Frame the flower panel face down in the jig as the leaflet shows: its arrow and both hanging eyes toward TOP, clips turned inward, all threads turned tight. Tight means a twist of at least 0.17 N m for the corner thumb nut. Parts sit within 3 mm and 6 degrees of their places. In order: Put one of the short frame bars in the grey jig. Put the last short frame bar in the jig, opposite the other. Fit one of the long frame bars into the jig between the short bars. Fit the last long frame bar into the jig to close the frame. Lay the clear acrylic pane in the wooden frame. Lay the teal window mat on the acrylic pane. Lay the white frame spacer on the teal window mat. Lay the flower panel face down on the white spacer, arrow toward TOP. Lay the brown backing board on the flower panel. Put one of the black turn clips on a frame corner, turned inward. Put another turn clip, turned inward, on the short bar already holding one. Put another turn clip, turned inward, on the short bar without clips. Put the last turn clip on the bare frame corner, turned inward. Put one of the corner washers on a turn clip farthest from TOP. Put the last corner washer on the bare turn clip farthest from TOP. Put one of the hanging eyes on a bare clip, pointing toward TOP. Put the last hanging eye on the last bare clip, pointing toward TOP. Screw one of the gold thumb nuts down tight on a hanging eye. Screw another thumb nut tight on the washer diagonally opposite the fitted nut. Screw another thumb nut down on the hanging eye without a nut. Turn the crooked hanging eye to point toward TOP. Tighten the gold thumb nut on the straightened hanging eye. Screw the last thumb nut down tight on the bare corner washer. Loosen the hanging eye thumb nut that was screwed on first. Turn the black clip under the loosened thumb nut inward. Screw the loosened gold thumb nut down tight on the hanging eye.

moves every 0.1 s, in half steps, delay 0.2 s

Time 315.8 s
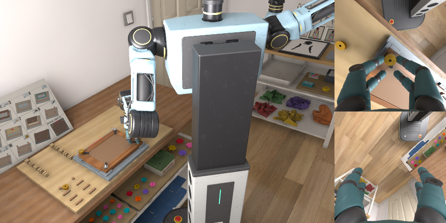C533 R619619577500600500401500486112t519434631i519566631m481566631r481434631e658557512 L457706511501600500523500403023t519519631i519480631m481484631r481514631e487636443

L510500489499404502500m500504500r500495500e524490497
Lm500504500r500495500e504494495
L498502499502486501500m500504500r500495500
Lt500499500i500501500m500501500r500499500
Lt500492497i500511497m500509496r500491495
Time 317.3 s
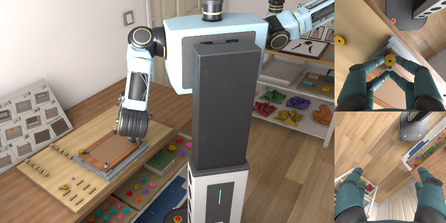C533 R619619577500600500401500486112t519434631i519566631m481566631r481434631e658557512 L457707513499600500500500400017t519516630i519483630m481493630r481504630e467632440

L516498516501646498500e383464548
L519498513501646498500e393462555
L523500508501646498500e403462563
L522500503500646500500e412460568
L524500497500646500500e422460571
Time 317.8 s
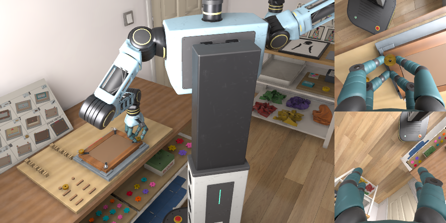C533 R619619577500600500401500486112t519434631i519566631m481566631r481434631e658557512 L459707517500600500410500456017t519516630i519483630m481493630r481504630e439625448

L521500492500646500500e435460569
L519500487499646497500e445462564
L516498482499646497500e456464557
L513498479498646499500e464468551
L508500477500646500500e471468543
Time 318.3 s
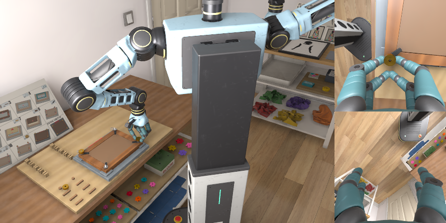C533 R619619577500600500401500486112t519434631i519566631m481566631r481434631e658557512 L464707517499600500421499561017t519516630i519483630m481493630r481504630e423616463

L502500475500646500500e475468536
L497500476501646498500e477466532
L493500477501646498500e480466529
L492500480500624500500
L494500487500578500500
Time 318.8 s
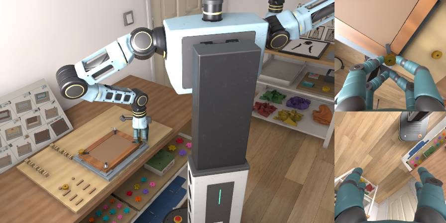C533 R619619577500600500401500486112t519434631i519566631m481566631r481434631e658557512 L466707512500600500520500598017t519516630i519483630m481493630r481504630e416610472

hold
hold
hold
hold
L500500500500496500500t500492497i500514495m500512494r500487494
